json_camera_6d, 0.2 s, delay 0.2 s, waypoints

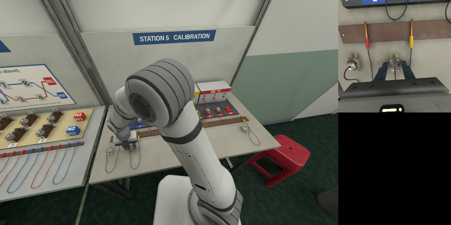R -226 201 658, 0 69 72, 98 -16 15, 40. Base. Head 5 46. Camera 637, 0 -69 -72
{"arm": {"position": [-0.226, 0.201, 0.658], "rotation": [-0.215, -0.706, 0.674, 0.977, -0.155, 0.148], "gripper": 0.040}, "base": [0.000, 0.000, 0.000], "head": [0.089, 0.808]}

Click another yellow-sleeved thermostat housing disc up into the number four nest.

{"arm": {"position": [-0.227, 0.201, 0.658], "rotation": [-0.211, -0.708, 0.674, 0.977, -0.151, 0.148], "gripper": 0.013}, "base": [0.000, 0.000, 0.001], "head": [0.078, 0.805]}
